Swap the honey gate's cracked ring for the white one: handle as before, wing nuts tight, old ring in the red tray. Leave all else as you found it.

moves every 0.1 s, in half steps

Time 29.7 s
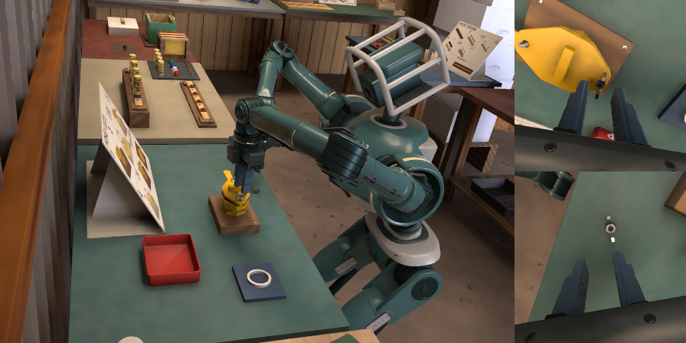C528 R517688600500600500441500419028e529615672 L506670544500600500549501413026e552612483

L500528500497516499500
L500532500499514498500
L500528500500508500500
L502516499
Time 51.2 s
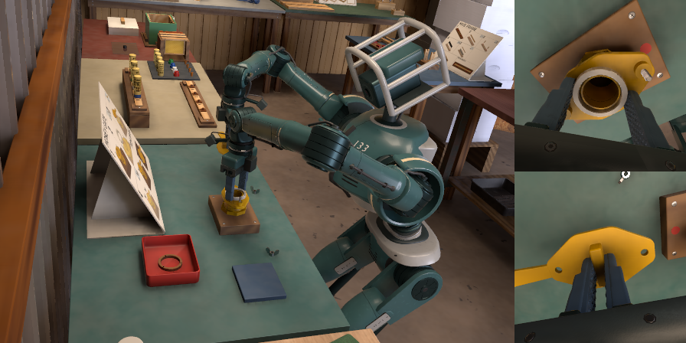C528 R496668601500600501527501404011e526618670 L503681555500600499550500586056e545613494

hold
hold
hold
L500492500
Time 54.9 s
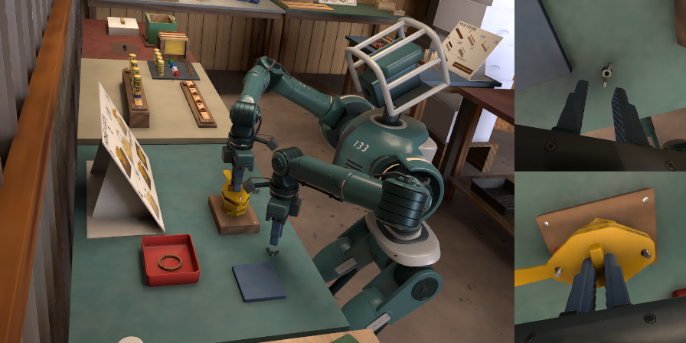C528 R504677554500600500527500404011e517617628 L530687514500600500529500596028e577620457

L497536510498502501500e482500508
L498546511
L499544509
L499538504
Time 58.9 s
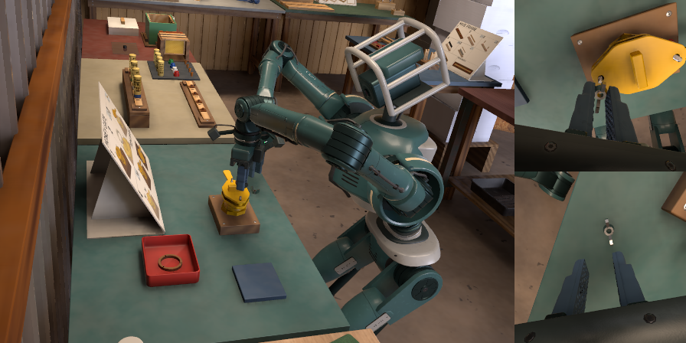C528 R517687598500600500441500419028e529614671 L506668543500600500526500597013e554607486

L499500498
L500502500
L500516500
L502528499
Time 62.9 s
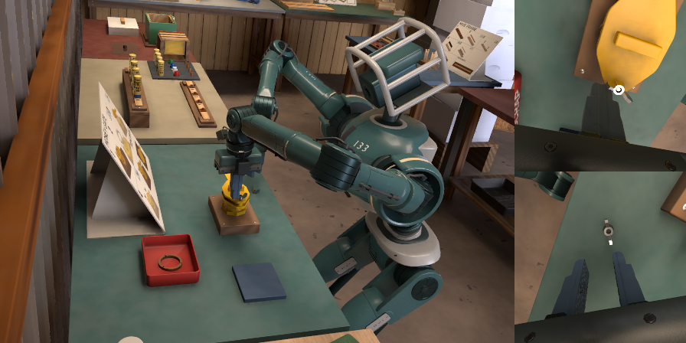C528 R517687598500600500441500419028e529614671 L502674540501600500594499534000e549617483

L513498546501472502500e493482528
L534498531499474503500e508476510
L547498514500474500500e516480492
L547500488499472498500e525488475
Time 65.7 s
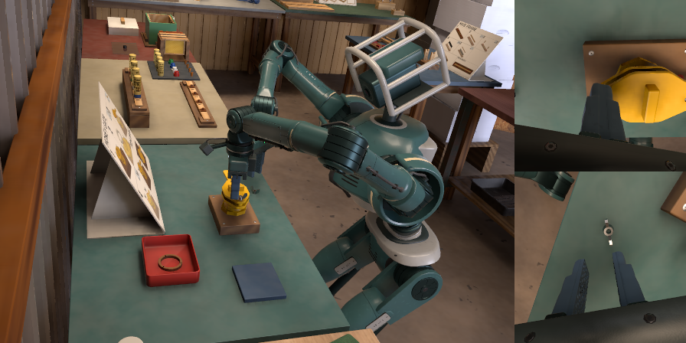C528 R517687598500600500441500419028e529614671 L502675541501600499497501600000e552609487

L512500547501472502500
L532500531501474502500
L546500512500474500500
L547500488502472499500e529478480
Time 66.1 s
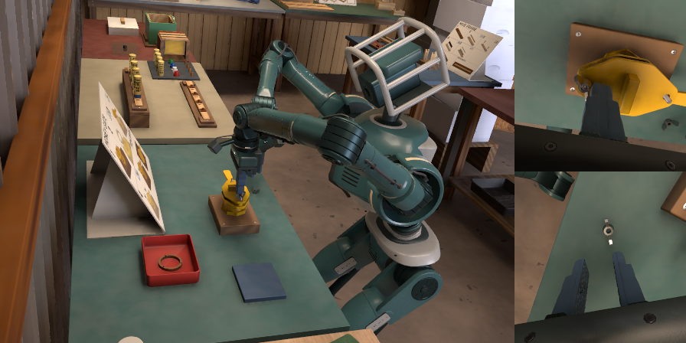C528 R517687598500600500441500419028e529614671 L507675548500600500477500597000e552606490

L533498468500472500500
L510500454499472498500
L488500453499474498500
L466502469500474500500
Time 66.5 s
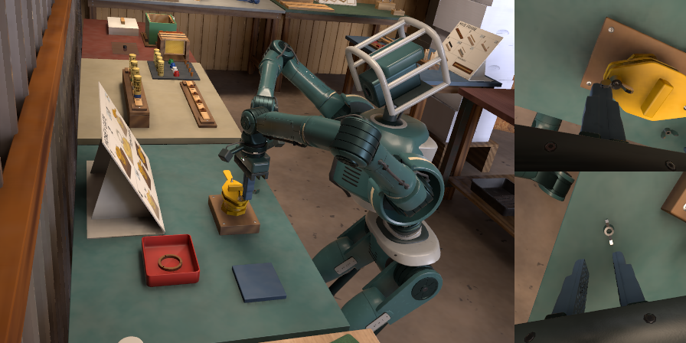C528 R518687598500600500441500419028e529614671 L510675540500600500457500590000e558604485

L453502486500472500500
L455502511500472500500
L469500534500472500500
L490500546498472501500
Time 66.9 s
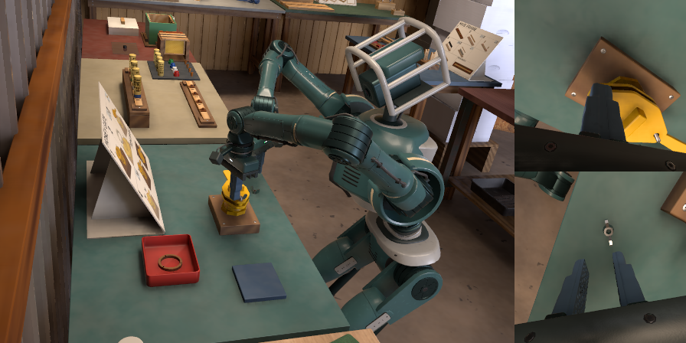C528 R518687598500600500441500419028e529614671 L502675540501600500441500581000e553604490

L511500545498474501500
L534500531501474502500
L547500514503474501500
L544498487500472500500
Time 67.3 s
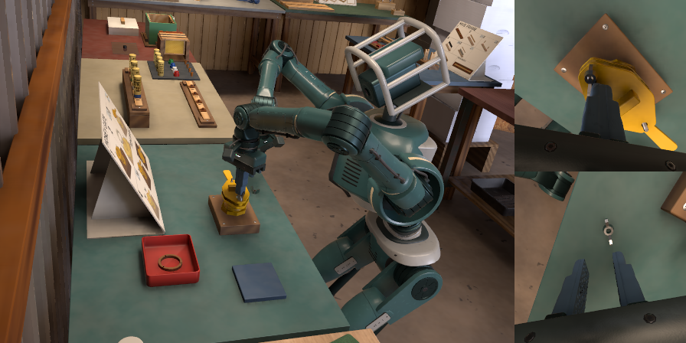C528 R517687598500600500441500419028e529614671 L507675548499600500425499566000e555601493

L533500468499472498500
L514500455499472498500
L489500455499474498500
L467502465497472499500e499502503
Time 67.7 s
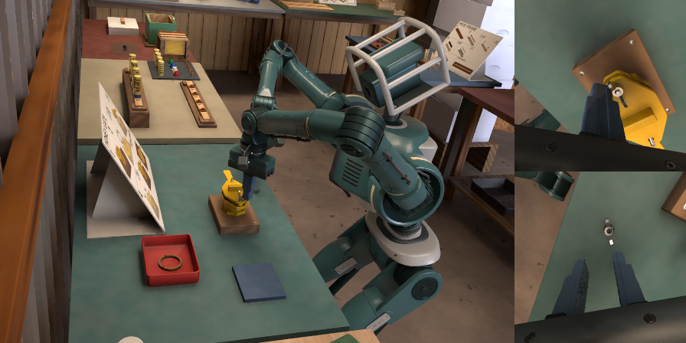C528 R518687598500600500441500419028e529614671 L510675541500600501413500549000e559599488

L452502484498472501500e486502522
L456500513498474501500
L465500533500474500500
L489502544500472500500
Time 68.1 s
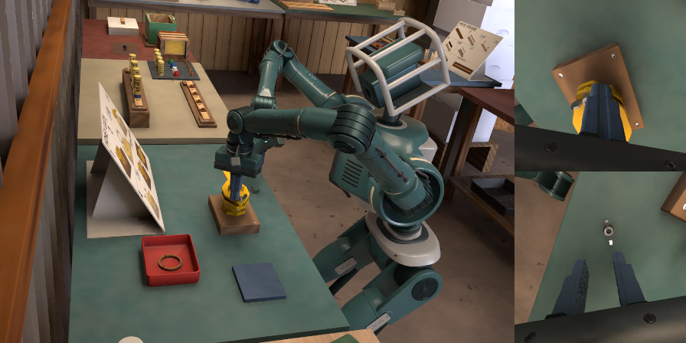C528 R517687598500600500441500419028e529614671 L502675542501600500405501530000e555600494

L510498543501474502500
L509490527501484502500
L500482506
L501482491
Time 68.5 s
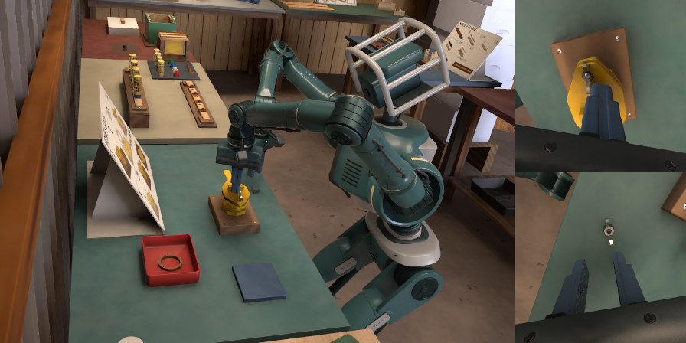C528 R517687598500600500441500419028e529614671 L502673547500600500402500518000e555598498

L510486486500500500526
L518490483
L520494483
L513500489
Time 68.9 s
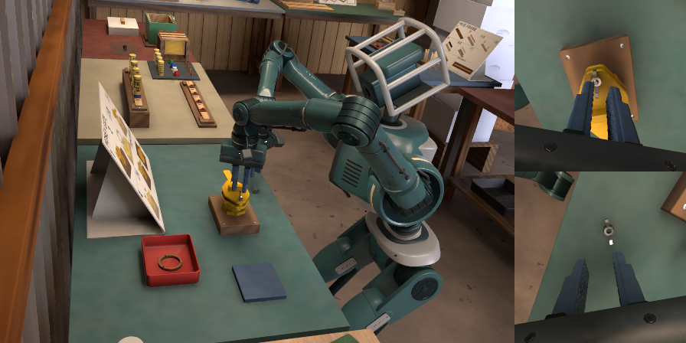C528 R517687598500600500441500419028e529614671 L506671544500600500402500518020e559596495

L505500496
hold
hold
L500512500
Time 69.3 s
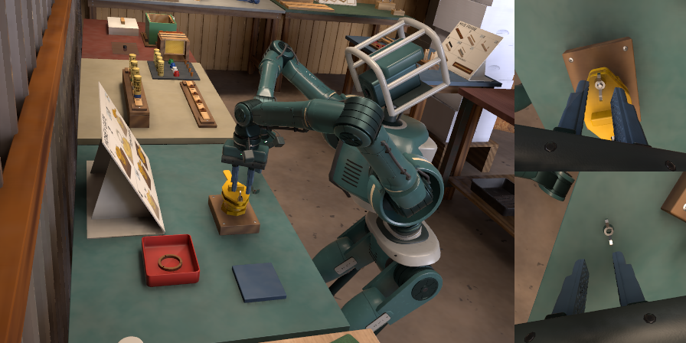C528 R517687598500600500441500419028e529614671 L506671543500600500402500518026e559596494

L500526500
L500530500
L501526502e489514493
L501514502
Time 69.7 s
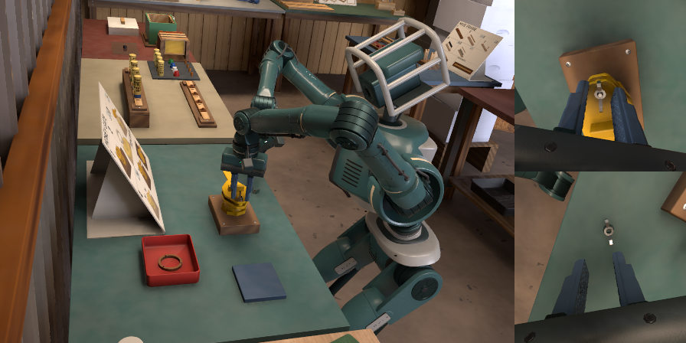C528 R517687598500600500441500419028e529614671 L506676543500600500402500518026e557598494

L500504500
hold
L500500500500500500474
hold
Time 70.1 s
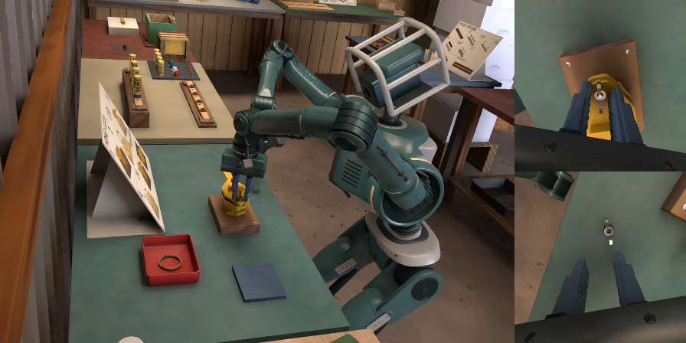C528 R517687598500600500441500419028e529614671 L506677543500600500402500518015e557599493

hold
hold
hold
hold
L500500500500524500500
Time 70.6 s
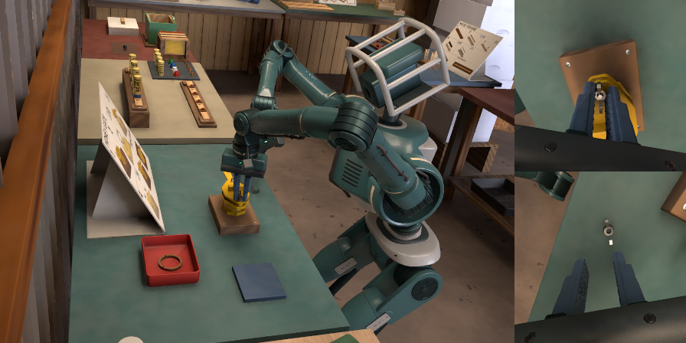C528 R517687598500600500441500419028e529614671 L506677543500600500402500520012e557599493

L500500500500564500500
L500500500502590499500
L500500500502598499500
L500502500502602499500
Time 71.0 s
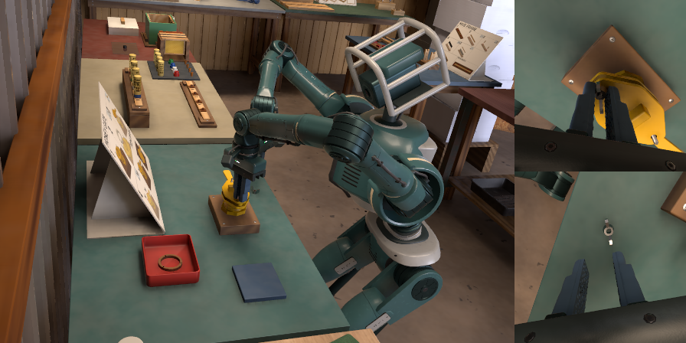C528 R517687598500600500441500419028e529614671 L506677544500600500428500570012e555604489

L500502500500600500500e490522484
L500502500502602499500
L500502500502602499500
L500502500502602499500
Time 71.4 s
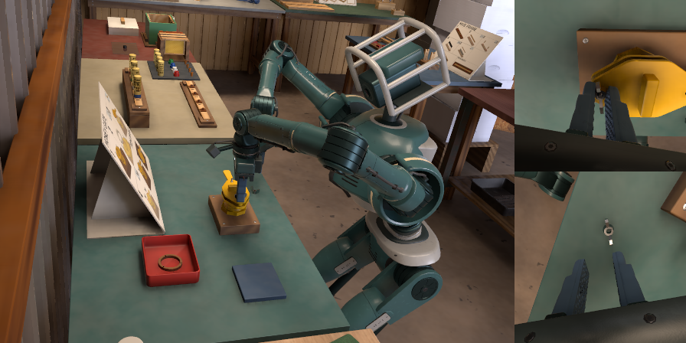C528 R517687598500600500441500419028e529614671 L506677544501600500505500600012e552609486

L500502500503600501500e494520487
L500502500503600501500
L500502500500602500500
L500502500500602500500
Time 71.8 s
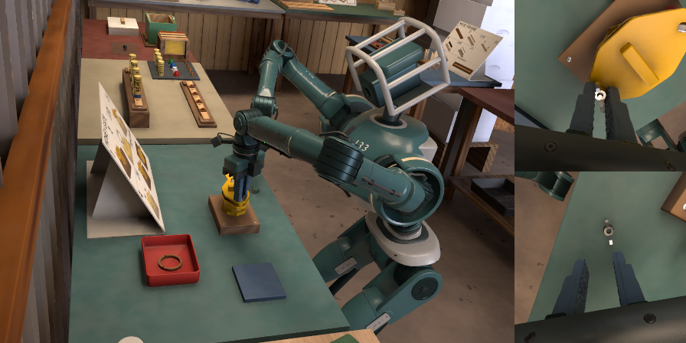C528 R517687598500600500441500419028e529614671 L506677544500600500571500570012e551614483

L500502500502602499500
L500502500502602499500e494520494
L500502500502602499500
L500502500500584500500
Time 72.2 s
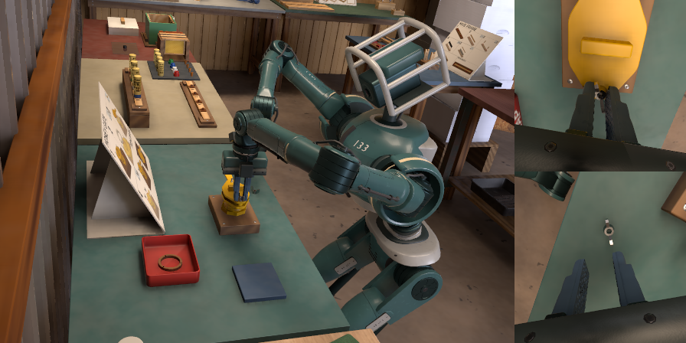C528 R518687598500600500441500419028e529614671 L506677544500600500599500514013e549619482

L500502500500544500500
hold
hold
R503516484 L500502500500504500515
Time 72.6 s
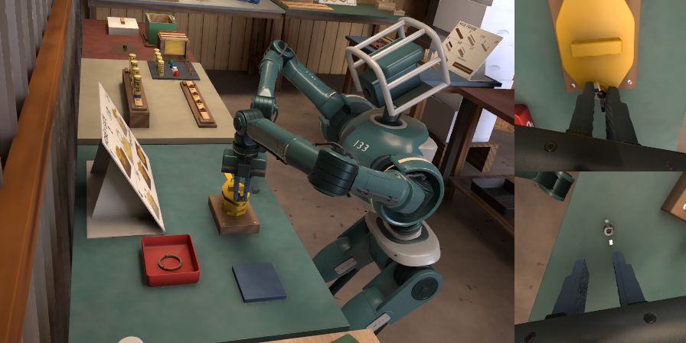C528 R518687598500600500441500419028e529614671 L506677544500600500600500496013e549620481

R506534473500502500500
R507544472 L499500498
R505546477
R502540489
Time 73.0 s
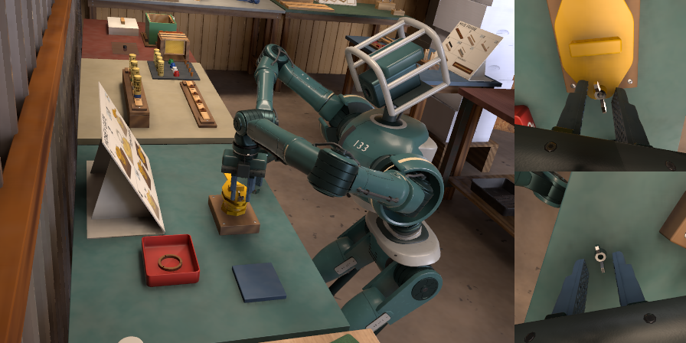C528 R519697592500600500440500420028e524616664 L506677543500600500600500495028e549620481

R501532496500500500472 L500496500
R502518499 L500476500
L500456500
L503448497
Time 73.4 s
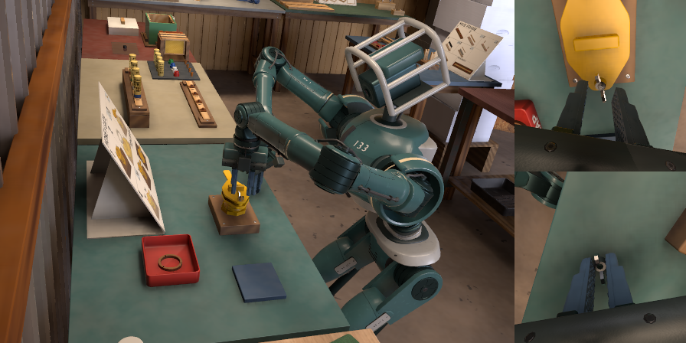C528 R519700592500600500440500420013e522618663 L506671543500600500600500494028e549618482

R498500501 L509452489500502500540
L526460466500500500540e533482472
R500500500 L543468445500500500538e548488450
L553478431e557498438
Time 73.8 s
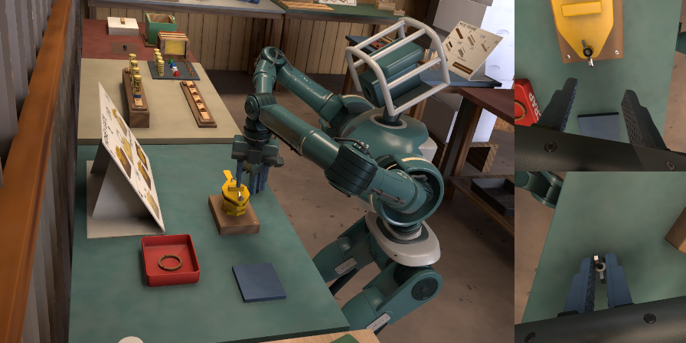C528 R519700592500600500440500420013e522618663 L511663537499600500600501494050e556615476

L554482429e561506437
L556484428499500498500e564510440
L556484428e566514444
L554484429e567518448
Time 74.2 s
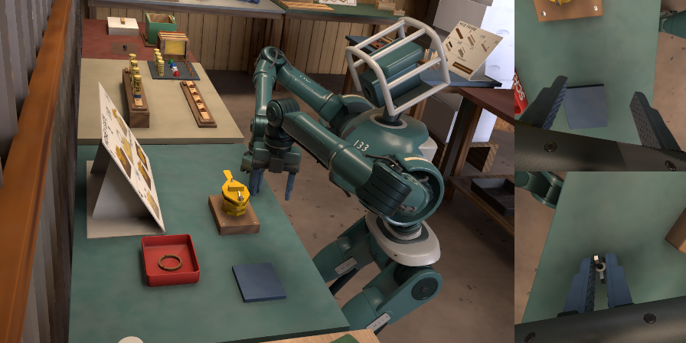C528 R519700592500600500440500420013e522618663 L525659519500600500600500494070e570617463

L553484431e567520454
L546488442
L533490455
L517494475
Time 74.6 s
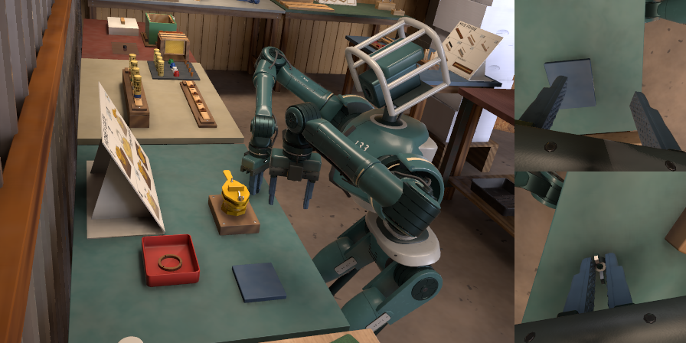C528 R519700592500600500440500420013e522618663 L533657508500600500600500494070e582621455

hold
hold
hold
R500474500e510482503
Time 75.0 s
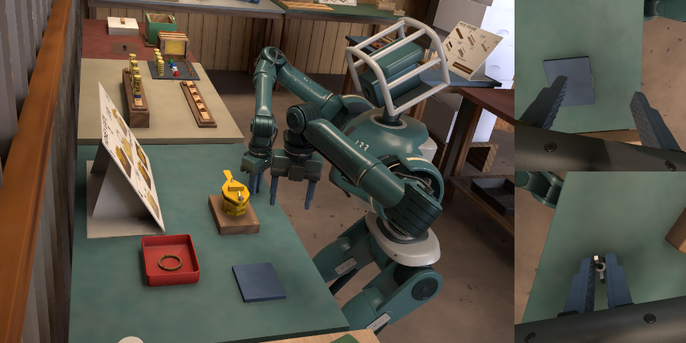C528 R519700592500600500440500420013e522618663 L534657508500600500600500494070e583621454

R500444500
R499418498498504501500
R499406496500508500500
R492400488500508500500
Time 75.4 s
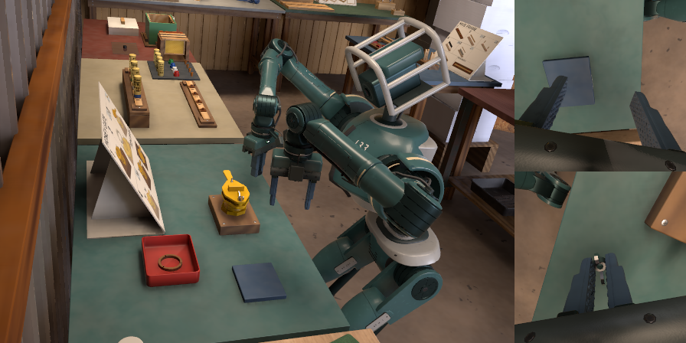C528 R519681592500600500437500422013e527611665 L534657508500600500600500494070e583621454

R483408474500508500500e516462480
R466434450500510500500
R451460430502510499500
R443484418500510500500
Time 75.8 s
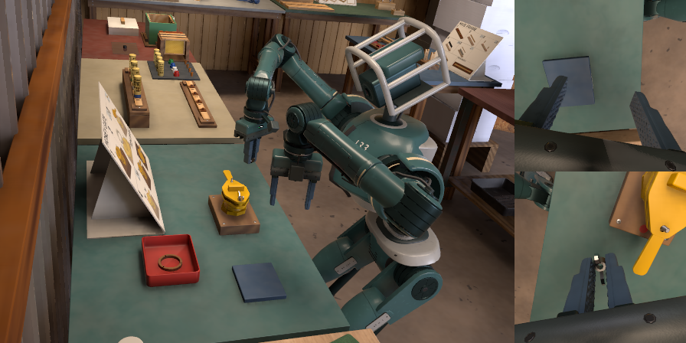C528 R511669580500600501432501427013e527606656 L534657508500600500600500494070e583621454

R442496416500508500500
R450500426499504503500
R460500444
R477502470
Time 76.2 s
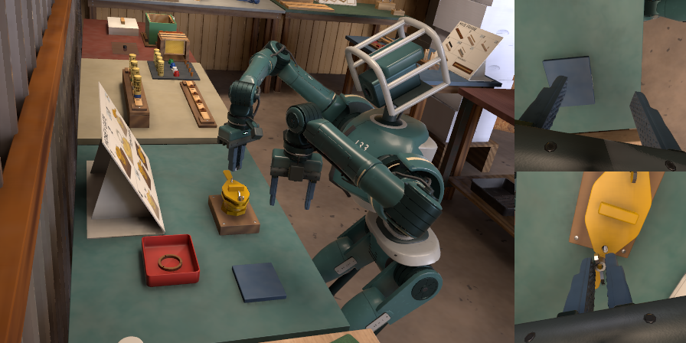C528 R501668566500600500430500429013e523608639 L534657508500600500600500494070e583621454

R492502490
hold
hold
R498516501e501500497
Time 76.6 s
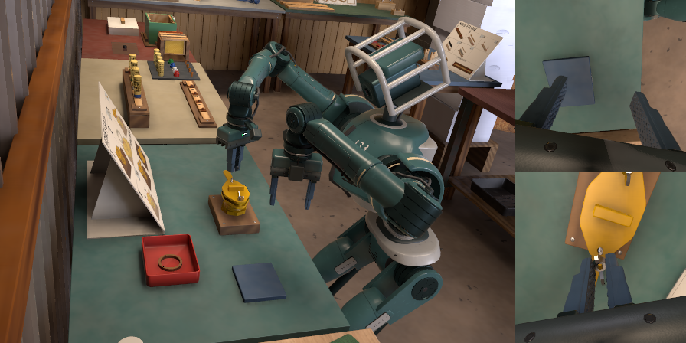C528 R501669566499600500430499429013e522608638 L534657508500600500600500494070e583621454

R499532503501500497500
R499532503
R498526501500500500500 L500500500
R500522500
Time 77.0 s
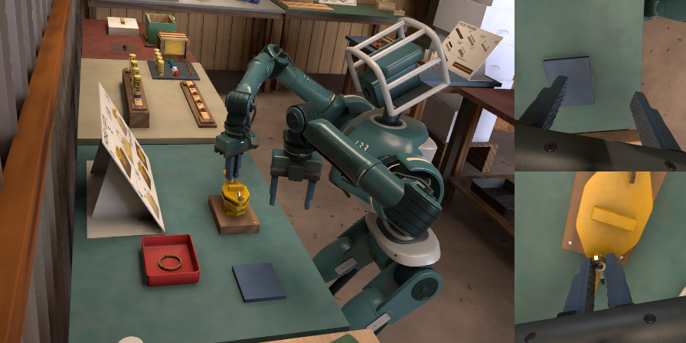C528 R500675566500600500430500428013e521610638 L534657508500600500600500494070e583622454

R500518500
R500512500
R498506501500508500500
R498506501500546500500
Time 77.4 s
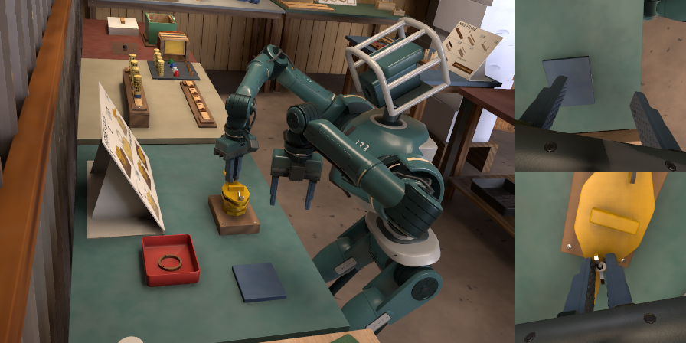C528 R501677566500600500426500433013e521610638 L534657508500600500600500494070e583622454

R498506501500586500500e512478492
R498506501500606500500
R498506501500610500500
R498504501502612499500e520472485
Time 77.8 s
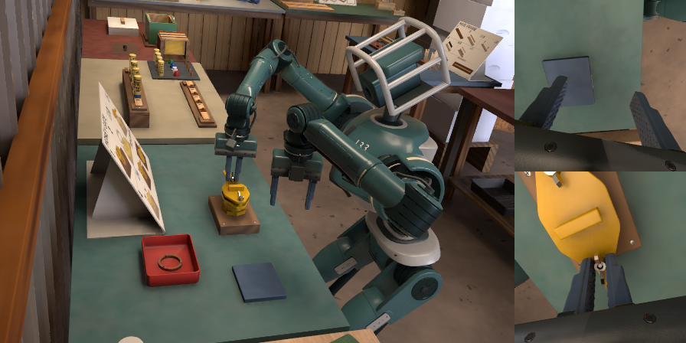C528 R501677566500600500400500503013e524606636 L534657508500600500600500494070e583621454

R498504501502604499500
R498504501500566500500
hold
R498504501501506502500
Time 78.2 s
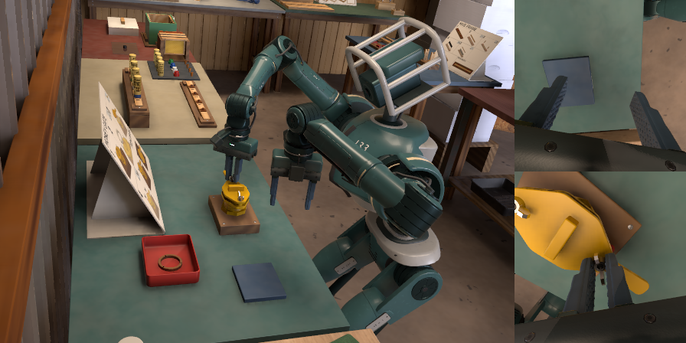C528 R501677566500600500409501541013e526602634 L534657508500600500600500494070e583621454

hold
L500500500
R498504501502500499510
R498504501502500499508
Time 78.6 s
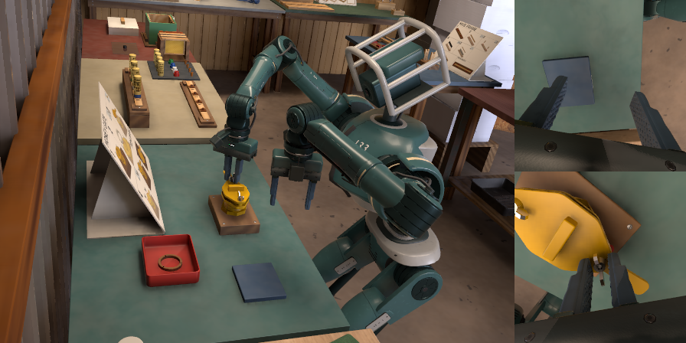C528 R501677566500600500409500541018e526602634 L534657508500600500600500494070e583621454

R498502501500500500500
hold
R500496500
R499482498
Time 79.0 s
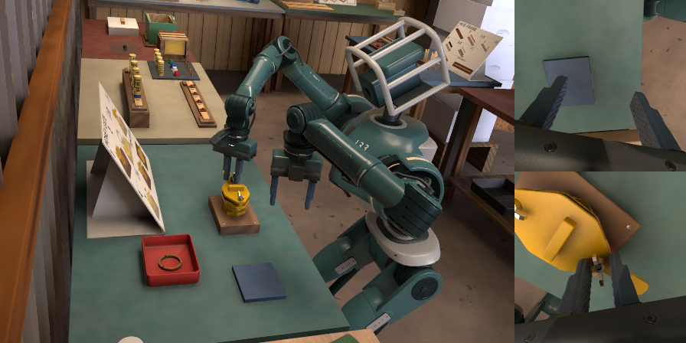C528 R500677566500600500409500541021e526602634 L534657508500600500600500494070e583621454

R499468498
R494468502
R487478506500500500479
R480494509
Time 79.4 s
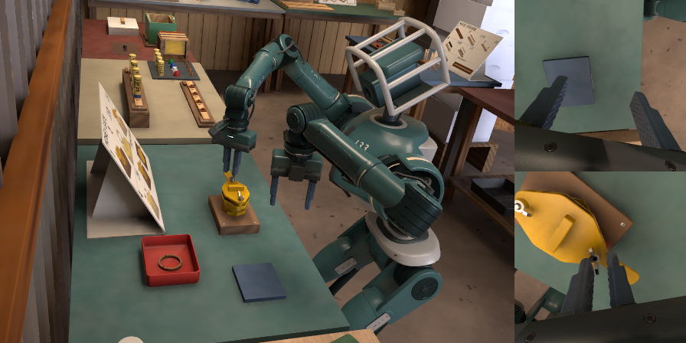C528 R499671567500600500409500541011e527601635 L534657508500600500600500494070e583621454

R476504510
R482514508
R494520506500498500500
R515516514500488500500
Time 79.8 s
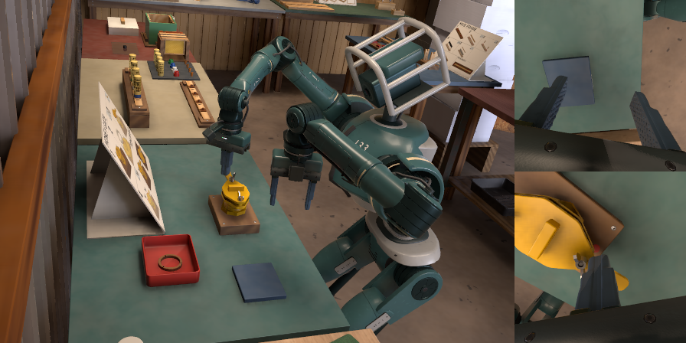C528 R496674568500600500408500540000e526603635 L534657507500600500600500494070e583621454

R534506520500478500500e511488526
R545500508500474500500
R544500487500472500500
R533500466500472500500
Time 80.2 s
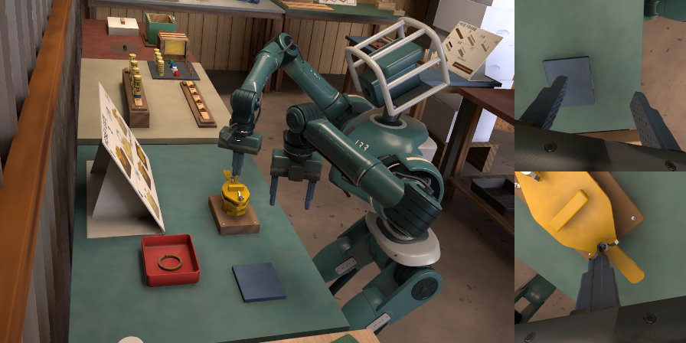C528 R504675569500600500402500521000e528601639 L534657508500600500600500494070e583621454

R514500455500472500500
R487502456499472498500
R467500465499472498500
R454502488500472500500
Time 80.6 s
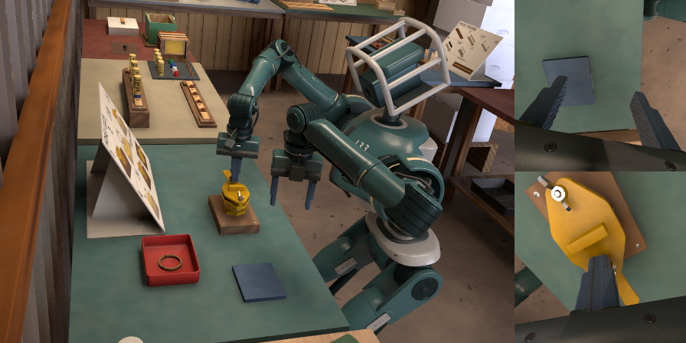C528 R501674561501600501400501501000e525604631 L534657507500600500600500494070e583621454

R453502512499472503500
R469502534498474501500
R488500544498474501500
R511500545500472500500
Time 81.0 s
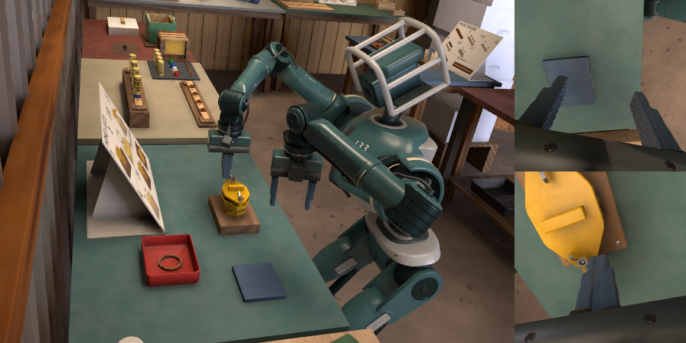C528 R496675568500600500402500481000e523607636 L534657507500600500600500494070e583621454

R533500535502472499500e510488537
R544500511502474499500
R547500490502472499500
R533500468500472500500
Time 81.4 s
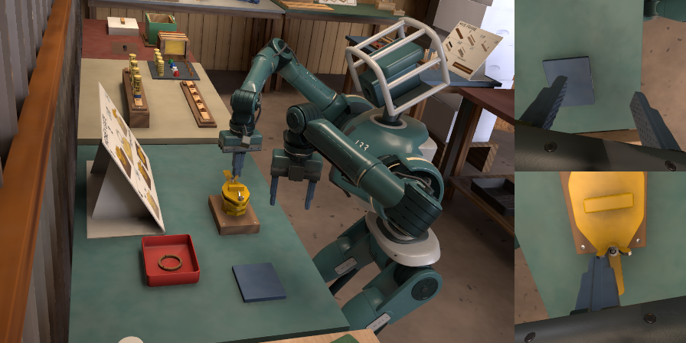C528 R504675569500600501408500461000e524606641 L534657508500600500600500494070e583621454

R512500454500472500500
R488500453499472498500
R468500467500472500500
R454502488498474501500
